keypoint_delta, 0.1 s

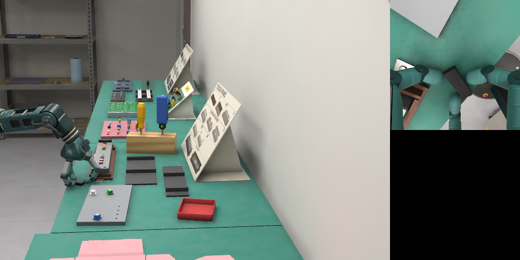R -381 639 1666, 0 100 0, -100 0 -10, 39, tips 0 -28 137, 24 14 136, -24 14 137. Base. Camera 638, 0 26 97, 100 -1 0

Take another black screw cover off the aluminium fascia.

R500495500t500500501i501500501m500500500 B500500500
